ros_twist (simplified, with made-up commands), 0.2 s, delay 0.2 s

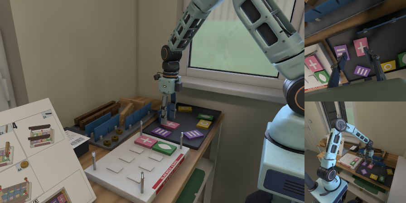R 485 -130 844, -1 1 -100, -6 -100 -1, 65. Base. Camera 128 668 1237, 45 -82 -35, -87 -49 2

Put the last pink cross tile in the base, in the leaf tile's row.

twist: {linear: {x: 0.002, y: -0.011, z: -0.001}, angular: {x: 0.00, y: 0.00, z: 0.00}}
gripper: {position: 0.065}
cmd_vel: {linear: {x: 0.000, y: 0.000}, angular: {z: 0.00}}
